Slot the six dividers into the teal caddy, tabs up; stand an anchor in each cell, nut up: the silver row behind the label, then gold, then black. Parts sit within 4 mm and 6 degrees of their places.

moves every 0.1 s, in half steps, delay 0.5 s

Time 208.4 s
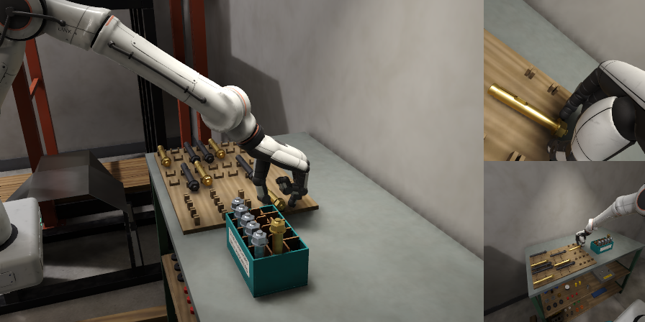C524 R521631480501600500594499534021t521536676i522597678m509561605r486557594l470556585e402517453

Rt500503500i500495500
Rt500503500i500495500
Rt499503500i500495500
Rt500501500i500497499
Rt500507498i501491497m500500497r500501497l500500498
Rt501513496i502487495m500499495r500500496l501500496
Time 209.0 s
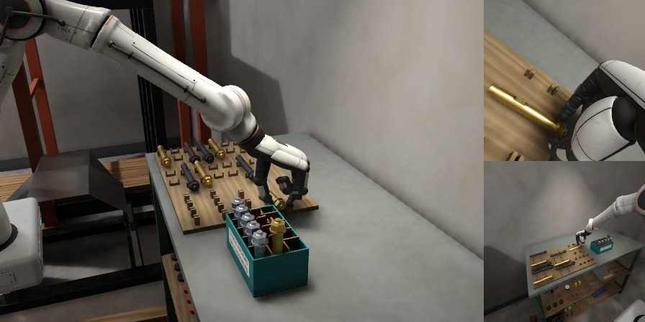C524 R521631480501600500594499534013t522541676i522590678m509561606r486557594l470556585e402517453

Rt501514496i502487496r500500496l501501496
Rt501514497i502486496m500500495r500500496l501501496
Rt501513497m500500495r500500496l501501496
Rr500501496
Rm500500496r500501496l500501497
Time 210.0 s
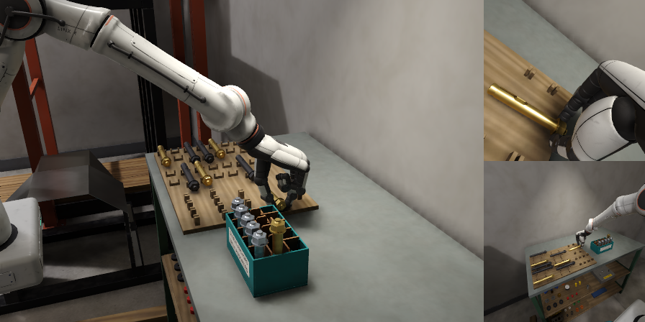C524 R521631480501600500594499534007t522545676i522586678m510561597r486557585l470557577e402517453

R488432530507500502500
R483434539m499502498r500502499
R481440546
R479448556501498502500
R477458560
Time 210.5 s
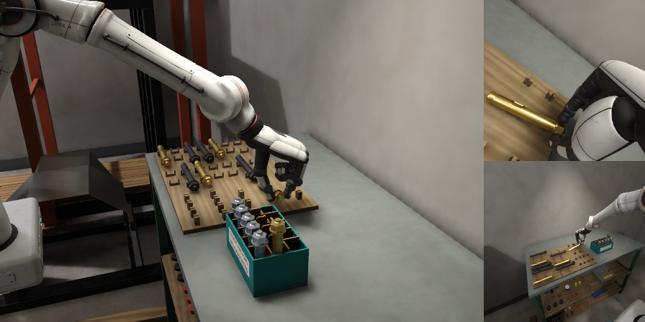C524 R520623483501600504594498534007t522545676i522585678m510562591r486559581l469559573e397514453

R476466563
R479472556
R483470542503500500500
R489456524503500500500
R496446501
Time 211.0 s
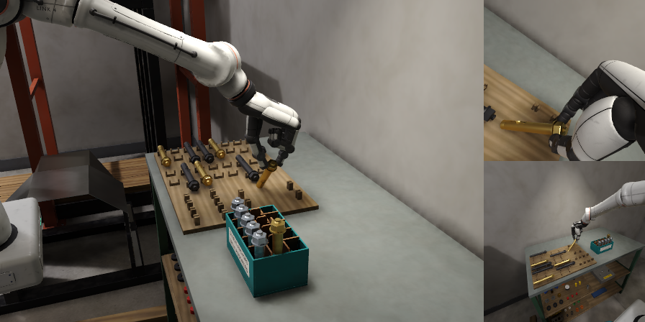C524 R515607496500600506594498534008t522545676i522585678m509564589r486561580l469559572e390510455

R498442478
R494444458498504501500
R492444442496510501500
R486454439492516499500
R483464441487524500500
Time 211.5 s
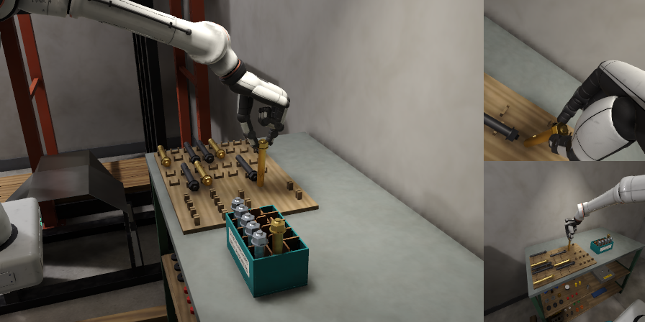C524 R511598507500600507594498534008t522545676i522585678m509564589r486561580l469559572e386509457

R479472445484530500500
R480476447482532500500
R479478445482530500500
R480478444482530500500
R483478434482530500500
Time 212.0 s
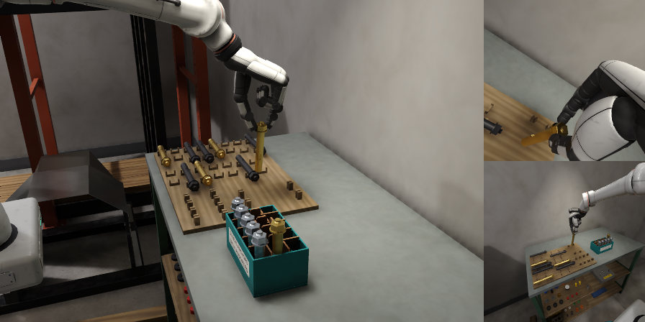C524 R509585494501600503597499524008t522545676i522585678m509564589r486561580l469559572e378506453

R488480422483530501500
R497484410486524501500
R509490403488514502500
R516496399493506501500
R521500398
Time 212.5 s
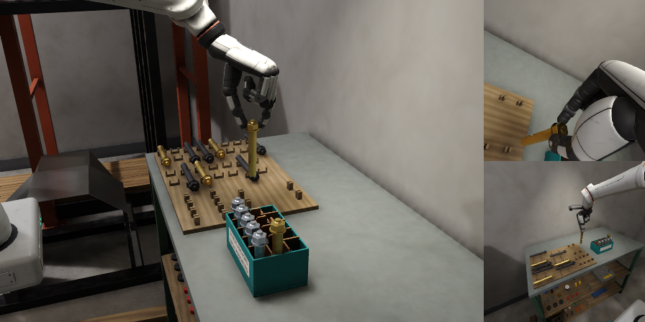C524 R504579478501599488600499495008t522545676i522585678m509564589r486561580l469559572e372504452

R522500400
R523500404
R518500414
R514498432
R510496448
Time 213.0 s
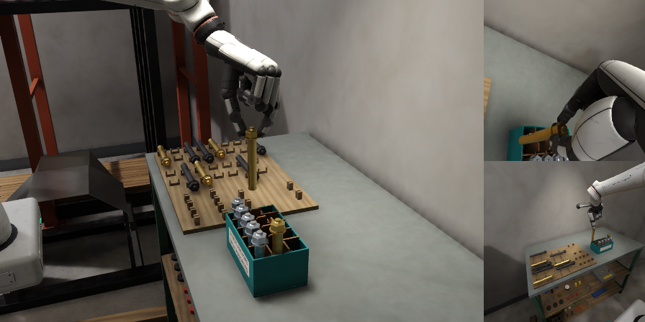C524 R505576452498598480598498480008t522545676i522585678m509564589r486561580l469559572e372504449

R506496467
R502496480
hold
hold
R497496500
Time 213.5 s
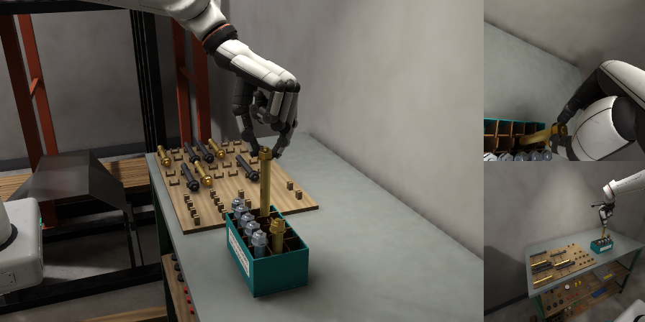C524 R511577429497598480598499480008t522545676i522585678m509564589r486561580l469559572e377505446

hold
hold
R497496500500502500500
hold
hold
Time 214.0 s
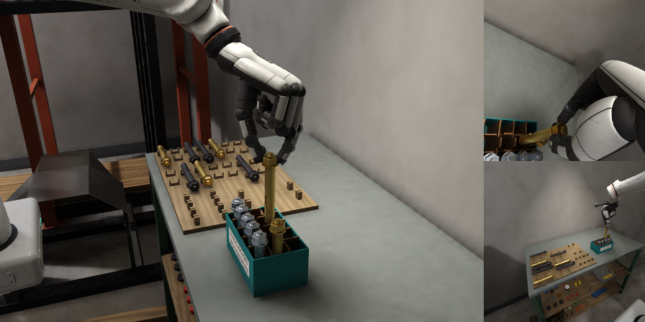C524 R512577426498598480598498480008t522545676i522585678m509564589r486561580l469559572e377505445

hold
hold
R499500498
R498504494499500498500
R498506491
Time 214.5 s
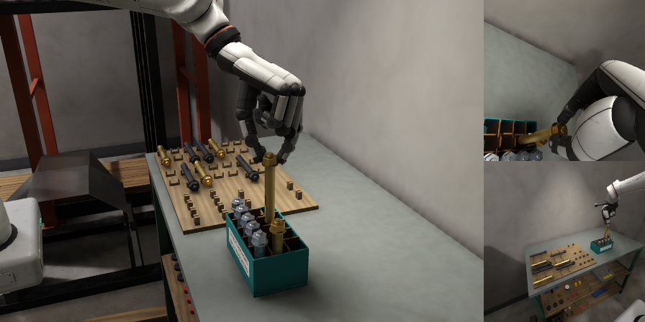C524 R512577425498598480598498479008t522545676i522585678m509564589r486561580l469559572e377505445

R498506494
R497520497
R497538500
R497554500
R497564500
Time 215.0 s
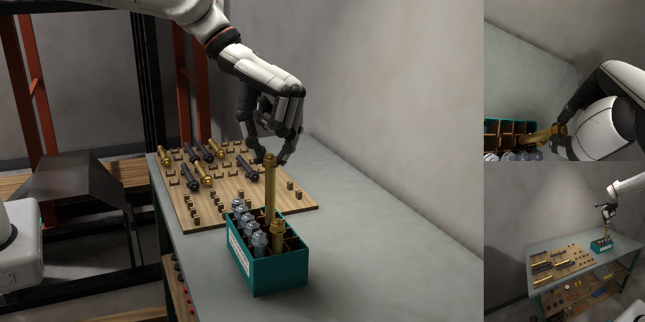C524 R512578425498598479598498479008t522545676i522585678m509564589r486561580l469559572e377505445

R497570500
R498566501
R496550501
R496534501
R497518500
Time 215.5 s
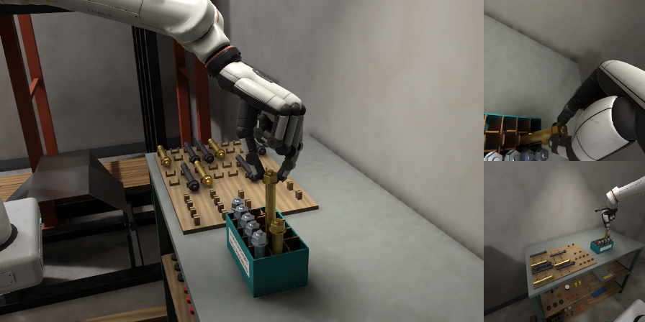C524 R512589424498598479598498479008t522545676i522585678m509564589r486561580l469559572e379506445

R497512500
R497504500
hold
hold
R498502501t501507498i501494498
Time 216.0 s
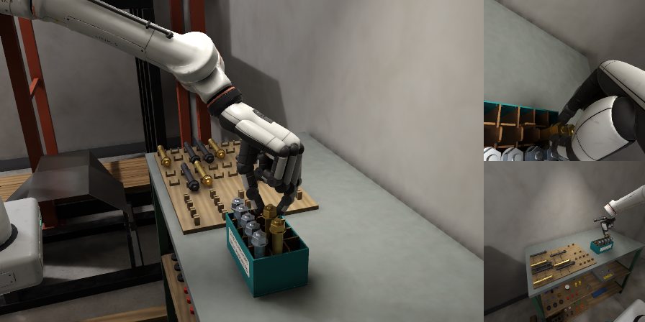C524 R512603424498598479598498479008t522545676i522585678m509564589r486561580l469559572e383507445

Rt500499500i500499500
R497500500i500501500
Rt500499500i500502500
Rt500498500
Rt500497500i499503500
Rt500493500i499509500m500499506r500499502l501498504
Rt500495500r500497509l500498505
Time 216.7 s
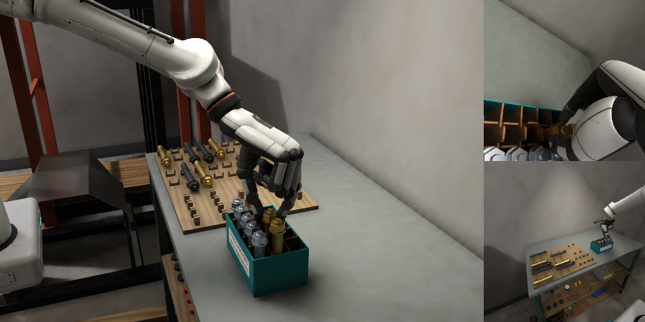C524 R512605424498598479598497479011t521543676i522586678m509564589r486561580l469559572e383507445

Rm500499511l501498508
Ri500502500m500500506r500499504l501499506
Rm500501506r500500503l500500504
Rm500500503r500500503l500500502
Rm500500503l500500502
Rm500500503r500500503l501500502
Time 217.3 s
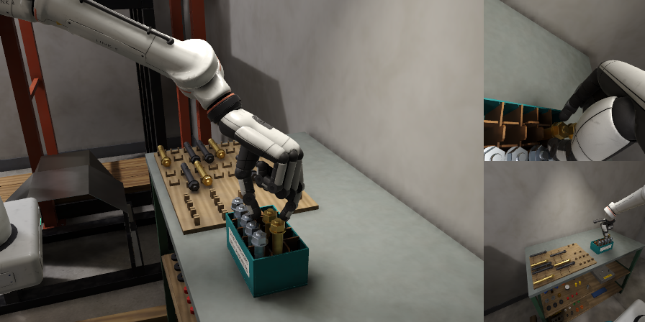C524 R512605424498598479598497479021t521537676i522595678m509563594r486558586l469557577e383507445

Rm500500503r500500503l501499502
R497490500
R499472498m500500502
R498456504
R494446515
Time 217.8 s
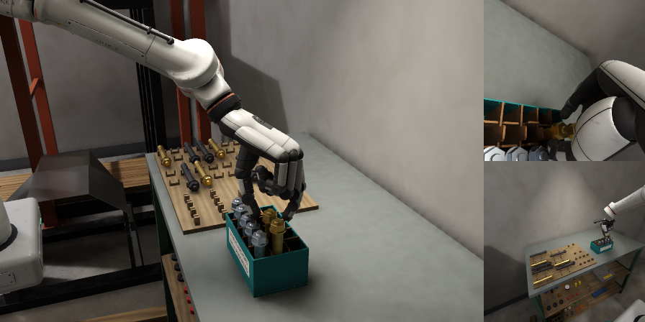C524 R512605424498598479598497479022t521536676i522597678m509562603r486557592l470556583e383507445

R491454536500496500500
R487474560501494502500
R481492585504492505500
R476496604505488506500
R474498614507488505500
R472502618507488505500
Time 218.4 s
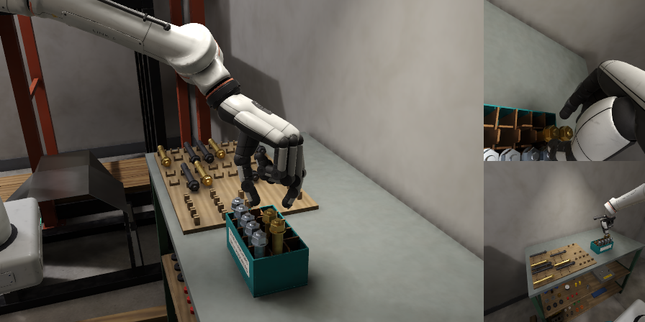C524 R511596426499598479598497479022t521536676i522597678m509562606r486557594l470555585e379506446

R472508621507486505500
R473516620507486505500
R472522615508488507500
R472526618508488507500
R472526618508486507500
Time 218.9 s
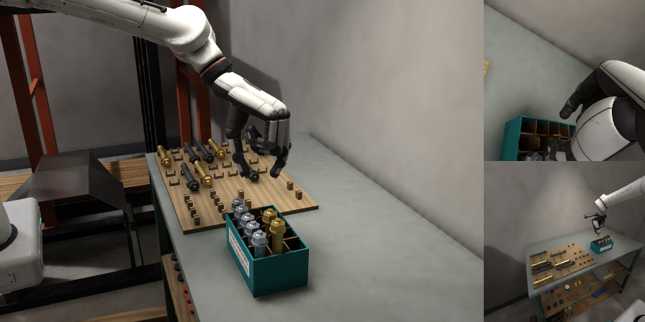C524 R506594453497598482599501489022t521536676i522597678m509562606r486557594l470555585e375504450

R474528617508486507500
R474528617508488507500
R475528615508488504500
R473528620508486504500
R472528618508486507500
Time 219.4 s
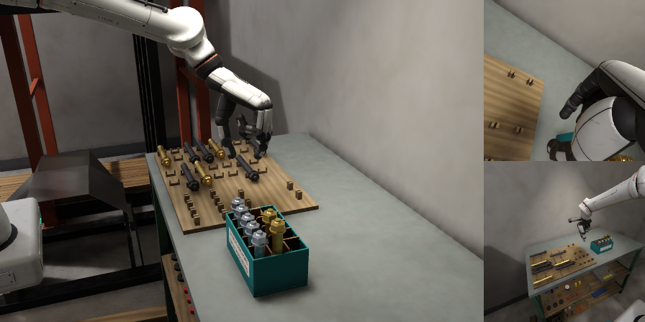C524 R499599486495599486600506501022t521536676i522597678m509562606r486557594l470555585e376505456

R474526614508488507500
R474528614509488505500
R475528613508486504500
R475526613508486504500
R475528603508490504500
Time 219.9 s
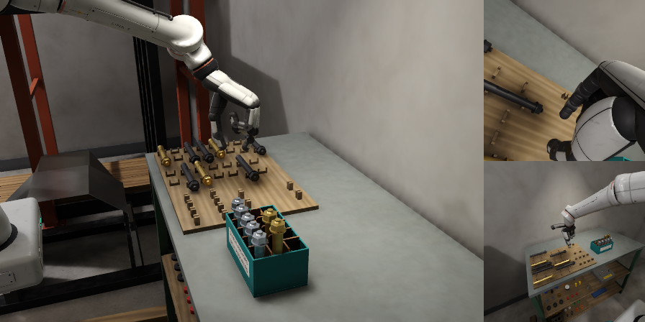C524 R492607519491599489598510514022t521536676i522597678m509562606r486557594l470555585e383509466

R482528579507492502500
R489530553507494502500
R495528522
R498520504
R499510498
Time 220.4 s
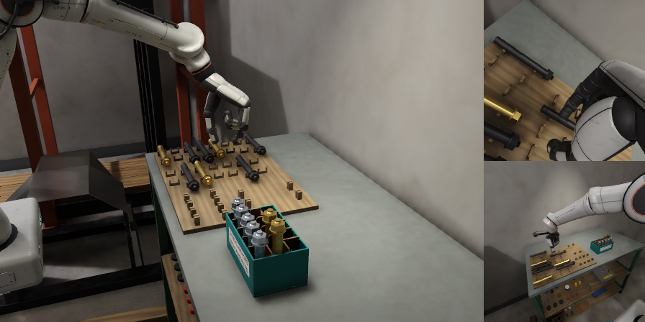C524 R485615551487599493595514527022t521536676i522597678m509562606r486557594l470555585e389516478

hold
hold
hold
hold
hold
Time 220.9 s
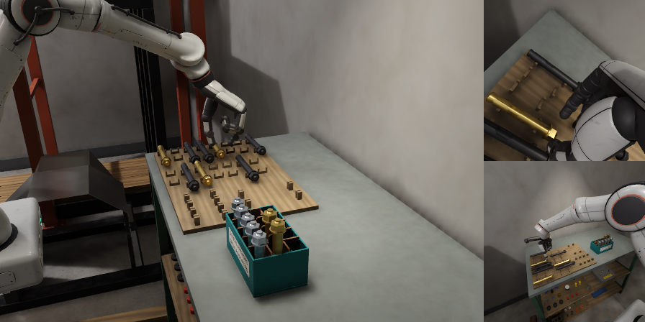C524 R482622561486599495594515530022t521536676i522597678m509562606r486557594l470555585e391519483

R501498494
hold
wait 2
R499504498
R497512497t500504499i500496499m500500499r500500499l500500499
R497516497500498500500t500501500i500498500m499500500r499500500l500500501
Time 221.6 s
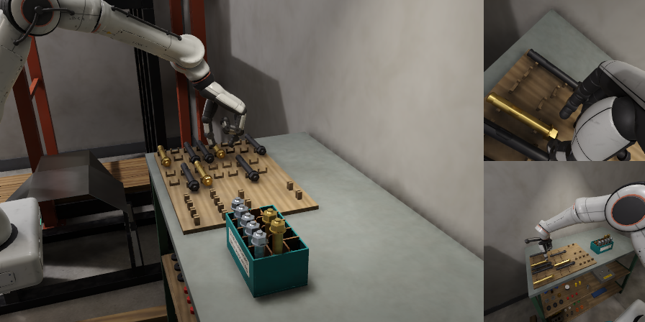C524 R483622561486599495594515530022t521536676i522597678m509562606r486557594l470555585e391519482

R499516496t500501500l501500500
R499518496t501506499i501494499m500500497r500500498l500500498
R497518497t500500501i499499500m500500501r500500501l501500500
R497518497t500501500i500498500m500500501r500500501
R499516498t500504499i500495499m500500498r500500498l500501498
